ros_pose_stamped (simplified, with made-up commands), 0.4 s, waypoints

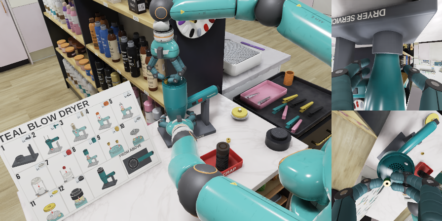R 591 -301 247, 1 0 -100, -99 -10 -1, 15, tips 0 -17 130, 12 15 131, -12 16 130. L 571 -312 85, 50 -80 -34, 85 53 1, 74, tips 0 46 145, 12 -45 147, -12 -45 147. Base. Camera 197 410 735, 40 -69 -60, -89 -45 -8
right_pose: {position: {x: 0.5911, y: -0.3006, z: 0.2470}, orientation: {x: -0.742, y: 0.670, z: -0.003, w: 0.006}}
right_gripper: {position: 0.0151}
right_thumb: {thumb_x: 0.0000, thumb_y: -0.0166, thumb_z: 0.1295}
right_index: {index_x: 0.0115, index_y: 0.0153, index_z: 0.1306}
right_middle: {middle_x: -0.0115, middle_y: 0.0158, middle_z: 0.1304}
left_pose: {position: {x: 0.5710, y: -0.3123, z: 0.0850}, orientation: {x: 0.398, y: 0.716, z: -0.276, w: 0.503}}
left_gripper: {position: 0.0743}
left_thumb: {thumb_x: 0.0000, thumb_y: 0.0463, thumb_z: 0.1450}
left_index: {index_x: 0.0115, index_y: -0.0447, index_z: 0.1467}
left_middle: {middle_x: -0.0115, middle_y: -0.0454, middle_z: 0.1471}
base: {forward: 0.0000, left: 0.0000, turn_left: 0.000}

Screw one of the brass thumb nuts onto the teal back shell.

right_pose: {position: {x: 0.5957, y: -0.2975, z: 0.2465}, orientation: {x: -0.969, y: 0.248, z: -0.007, w: 0.003}}
right_gripper: {position: 0.0152}
right_thumb: {thumb_x: 0.0000, thumb_y: -0.0165, thumb_z: 0.1295}
right_index: {index_x: 0.0115, index_y: 0.0156, index_z: 0.1308}
right_middle: {middle_x: -0.0115, middle_y: 0.0159, middle_z: 0.1304}
left_pose: {position: {x: 0.5709, y: -0.3124, z: 0.0849}, orientation: {x: 0.399, y: 0.716, z: -0.276, w: 0.503}}
left_gripper: {position: 0.0745}
left_thumb: {thumb_x: 0.0000, thumb_y: 0.0465, thumb_z: 0.1450}
left_index: {index_x: 0.0115, index_y: -0.0451, index_z: 0.1467}
left_middle: {middle_x: -0.0115, middle_y: -0.0450, middle_z: 0.1471}
base: {forward: -0.0002, left: -0.0001, turn_left: 0.000}
